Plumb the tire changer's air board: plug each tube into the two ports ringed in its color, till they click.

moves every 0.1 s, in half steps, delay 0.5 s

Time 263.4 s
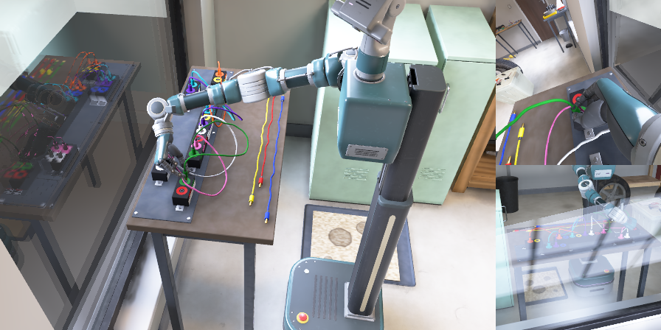C544 R447763513571561465445517418001t511535625i516558626m506545563r490544555l478542551e503714564

R500500500490500503500
R496502500482500506500
R498502498486500505500t504516495i502485495
Rt504518494i503483494
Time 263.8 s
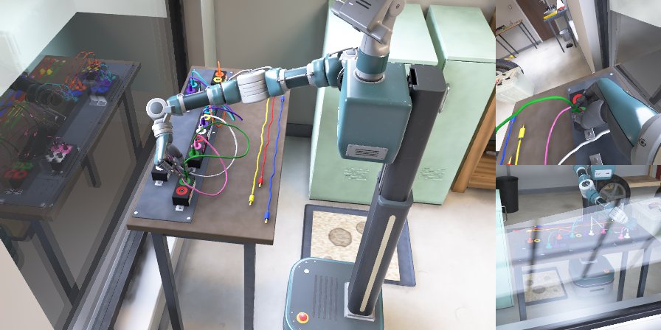C544 R447763513571561465445517418002t512535625i516558626m506545563r490544555l478542551e503714563

Rt505521493i504480492
Rt505524491i504478490
Rt506526490i503475489
Rt506527488i501474487
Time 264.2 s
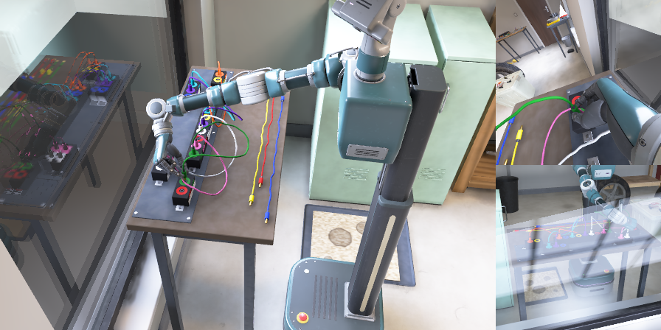C544 R445763513569560461445509417002t512535625i516558626m506545563r490544555l478542551e503714560

Rt508527489
hold
hold
hold
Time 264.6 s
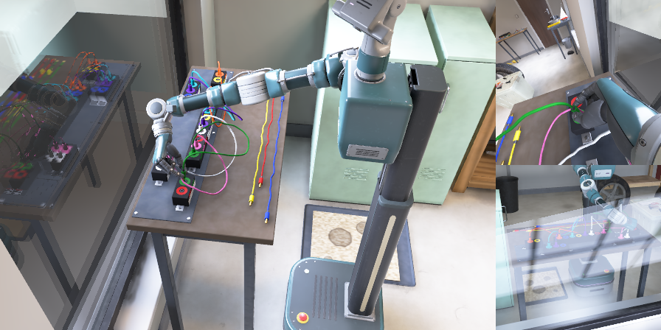C544 R445763513568561460445509417000t510536624i519557626m506545563r490544555l478542551e503714560

hold
hold
hold
hold
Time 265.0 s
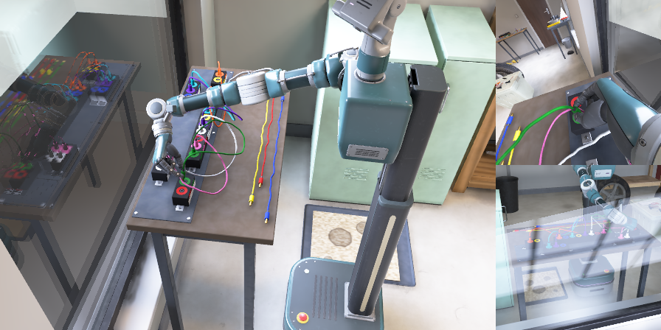C544 R445763513568561460445509417000t508537624i518557626m506545563r490544555l478542551e503714560

hold
hold
hold
hold
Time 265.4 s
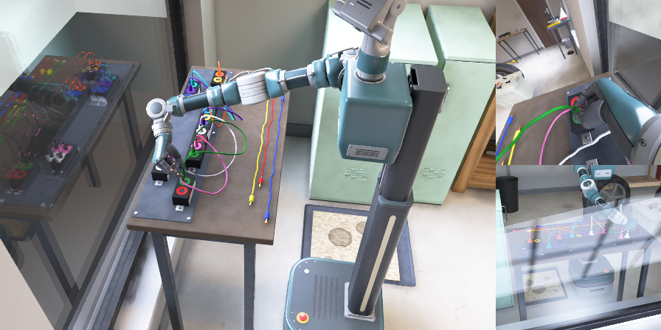C544 R445763513568561460445509417000t508537624i518557626m506545563r490544555l478542551e502714560

R506500497507500493500
R506498495519500490500
R505498493525500486500
R507498493525500486500
R508496495
R508494497506498497500t509524491i503477490
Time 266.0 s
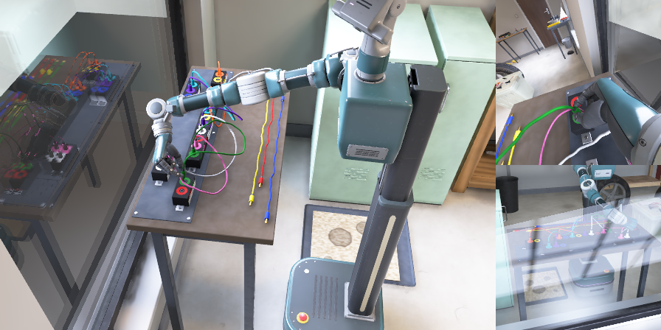C544 R445763513569561461444509417000t508537624i518557626m506545563r490544555l478542551e502714560

Rt508516495i501485494
R506498497t508513496i501487495
hold
hold
